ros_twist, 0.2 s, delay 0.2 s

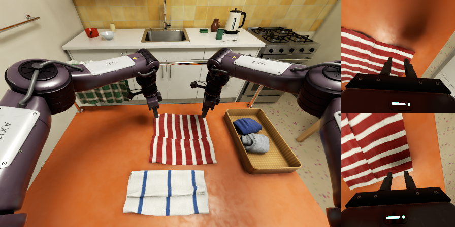R 616 -170 921, 0 10 -99, 97 -23 -2, 33. L 616 76 921, 0 -11 -99, 97 23 -2, 33. Base. Head 0 46. Camera 138 0 1412, 69 0 -72, 0 -100 0

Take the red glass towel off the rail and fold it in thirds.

right_twist: {linear: {x: 0.047, y: 0.011, z: -0.049}, angular: {x: -0.22, y: -0.02, z: 0.45}}
right_gripper: {position: 0.036}
left_twist: {linear: {x: 0.064, y: -0.038, z: -0.047}, angular: {x: 0.21, y: -0.03, z: -0.45}}
left_gripper: {position: 0.036}
cmd_vel: {linear: {x: 0.000, y: 0.000}, angular: {z: 0.00}}
head: {pan: 0.00, tilt: 0.00}
